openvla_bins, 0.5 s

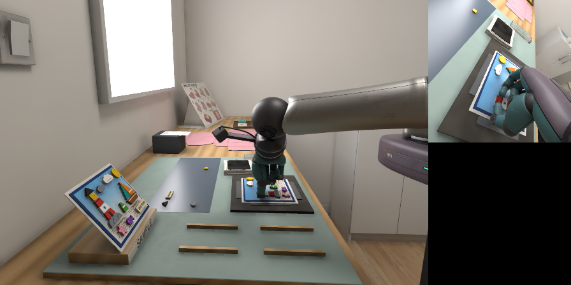R 111 126 713, 2 97 25, 14 -25 96, 6, tips 18 31 107, 18 61 108, 7 44 67, -10 41 60, -21 40 54. Base. Camera 1123, -2 -98 -22

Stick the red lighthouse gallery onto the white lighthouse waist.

128 128 129 126 126 128 25 128 126 128 128 131 128 128 128 132 128 127 131 128 128 131 128 128 128
